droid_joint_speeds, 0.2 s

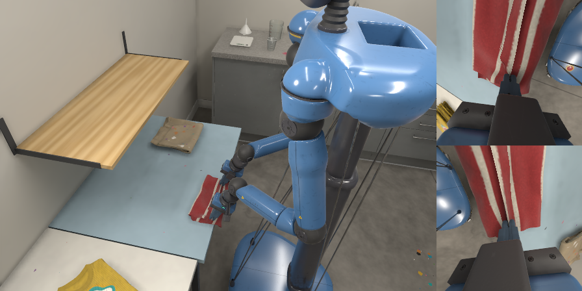R joints -34 -25 110 -16 -65 -51, 335 -108 789, 43 -1 -90, 90 0 43, 2. L joints -36 -24 109 -16 -65 -50, 335 99 788, 42 0 -91, -91 0 -42, 2. Torso joints 737. Base. Camera 164 927 1851, 15 -77 -62, -98 -21 2

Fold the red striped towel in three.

[-0.02, -0.01, 0.01, -0.01, 0.00, 0.02, 0.99, -0.02, -0.02, 0.01, -0.01, 0.00, 0.03, 0.98, 0.000, 0.000, 0.000, 0.00]
